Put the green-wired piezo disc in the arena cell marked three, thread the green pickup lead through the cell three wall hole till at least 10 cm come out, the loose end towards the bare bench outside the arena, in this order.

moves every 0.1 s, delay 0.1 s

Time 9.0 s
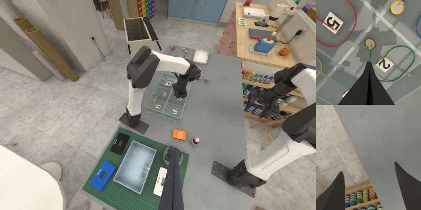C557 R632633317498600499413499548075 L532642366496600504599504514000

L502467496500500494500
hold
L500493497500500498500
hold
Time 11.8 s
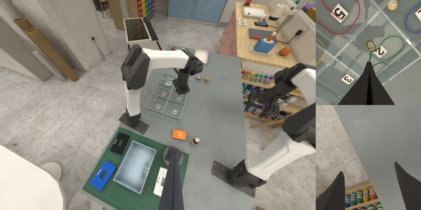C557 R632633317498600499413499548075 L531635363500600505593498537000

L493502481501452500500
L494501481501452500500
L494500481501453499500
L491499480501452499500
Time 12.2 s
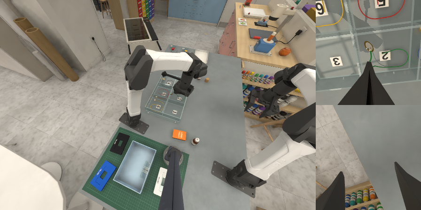C557 R632633317498600499413499548075 L528635355498600505551497586000

L488498479501451499500
L488498480500451499500
L488498480499451498500
L490498481500451497500
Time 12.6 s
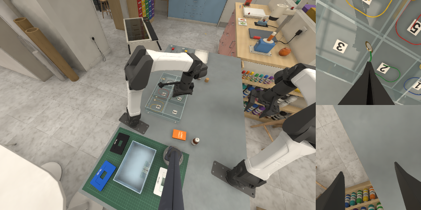C557 R632633317498600499413499548075 L524635348497600503486496599000

L491498482500450497500
L492498482500450497500
L493498481500450497500
L494500482500451497500
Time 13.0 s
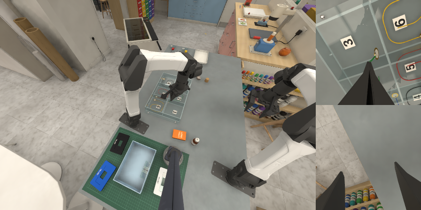C557 R632633317498600499413499548075 L521635341497600502427497569000

L495503484500454497500
L496510486500467497500
L498517488500483498500
L498528493500493499500
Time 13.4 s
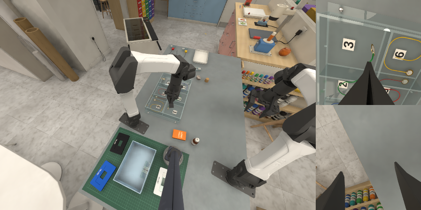C557 R632633317498600499413499548075 L519639335498600501405498530000

L498535496499498501500
L500534500
L503530504
L505525505
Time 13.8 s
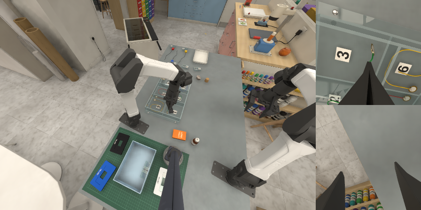C557 R632633317498600499413499548075 L519651335498600501404497528000

L504522506
L502517504
L500515503
L500514502
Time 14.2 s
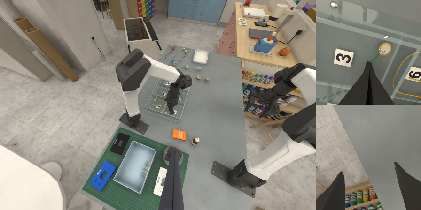C557 R632633317498600499413499548075 L521656337498600501404497528000

L501514502
hold
hold
hold
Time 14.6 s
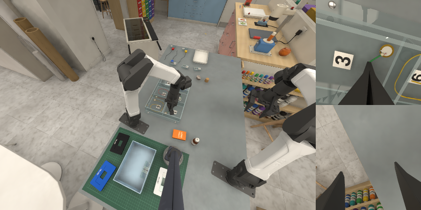C557 R632633317498600499413499548075 L521658337498600501404497528000

hold
L498510501
L497509499499500501500
L496509499499500502500
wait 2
L497509499499500502517
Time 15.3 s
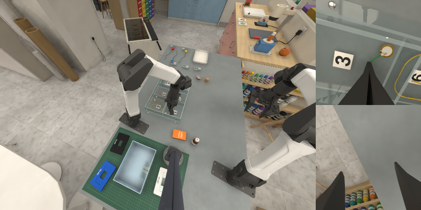C557 R632633317498600499413499548075 L521658337498600501404497528000

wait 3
L500510499499500500500
hold
hold
L501484499500500499500
